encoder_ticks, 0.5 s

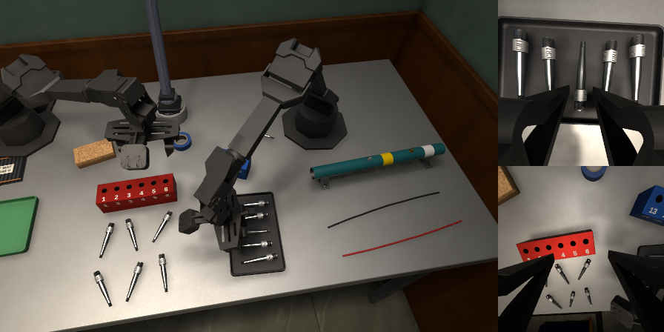R joints 64 49 23 1 112 62, 292 14 172, -4 -5 -100, -4 100 -5, 66. L joints 39 34 80 -14 81 -43, 433 225 30, -3 33 -94, 100 6 -2, 28. Camera 739 224 766, -56 3 -82, 4 100 1
2776,2604,2305,2062,3323,2756,66,2496,2437,2953,1890,2967,1555,28

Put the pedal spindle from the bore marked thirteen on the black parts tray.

2776,2604,2305,2062,3323,2756,66,2499,2326,2950,1896,3062,1529,28
